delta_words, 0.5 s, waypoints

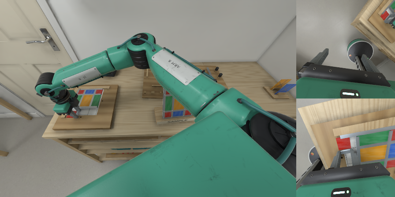R -370 512 305, -1 100 0, -3 0 100, 31. L -507 275 28, 0 100 0, 88 0 47, 110. Base. Head -28 52. Camera 549, 0 79 62, 100 0 0

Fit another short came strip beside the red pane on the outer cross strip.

R down 2 tipaway 0 open 15 L right 0 tipaway 0
